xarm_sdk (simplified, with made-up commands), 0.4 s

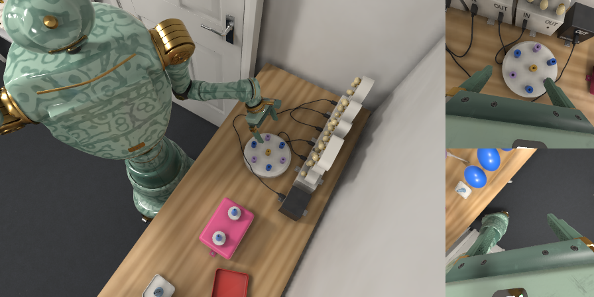R 470 -543 468, 0 0 -100, 0 -100 0, 110. L 268 477 134, 44 24 -86, 50 -87 1, 110. Base. Camera 646 96 1102, -37 17 -91, 47 88 -2
right.set_servo_cartesian([469.8, -543.4, 468.4, 180.0, 0.2, -0.1])
right.set_gripper_position(850)
left.set_servo_cartesian([267.6, 477.3, 134.4, 179.3, -30.2, 30.3])
left.set_gripper_position(846)
base.move(0.0, 0.0, 0.0)

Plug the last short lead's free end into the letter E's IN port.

finish()
